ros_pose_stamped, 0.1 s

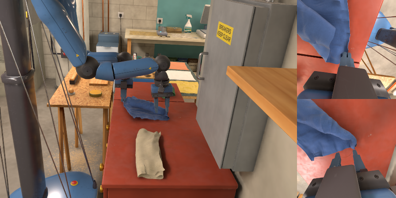R 581 -152 981, 8 0 -100, 100 5 8, 40. L 396 54 937, 0 0 -100, -100 1 0, 2. Base. Camera 418 -1292 1530, 8 91 -40, 100 -6 6
right_pose: {position: {x: 0.5812, y: -0.1525, z: 0.9809}, orientation: {x: 0.690, y: 0.723, z: 0.028, w: 0.028}}
right_gripper: {position: 0.0399}
left_pose: {position: {x: 0.3965, y: 0.0536, z: 0.9367}, orientation: {x: 0.705, y: -0.710, z: -0.003, w: 0.000}}
left_gripper: {position: 0.0018}
base: {forward: 0.0000, left: 0.0000, turn_left: 0.000}

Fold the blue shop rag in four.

right_pose: {position: {x: 0.5495, y: -0.1593, z: 0.9946}, orientation: {x: 0.667, y: 0.744, z: 0.018, w: 0.019}}
left_pose: {position: {x: 0.3963, y: 0.0535, z: 0.9368}, orientation: {x: 0.704, y: -0.710, z: -0.003, w: 0.000}}
left_gripper: {position: 0.0000}
base: {forward: 0.0000, left: 0.0001, turn_left: 0.000}
